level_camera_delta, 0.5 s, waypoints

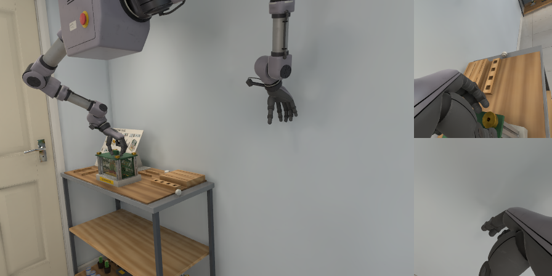R 274 87 1036, 0 100 0, 66 0 75, 96, tips 15 -12 123, 26 105 124, 5 106 125, -16 106 122, -40 102 103. L -494 260 1377, -2 100 -1, -100 -2 0, 33, tips 16 -23 124, 23 -71 126, 5 -71 126, -11 -41 62, -27 -38 57. Base. Camera 453, -1 14 99, 100 4 0

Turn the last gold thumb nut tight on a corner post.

R500500500500500500500 L503499500501409499501t499500500i500500500m500500500r500500504l500500502
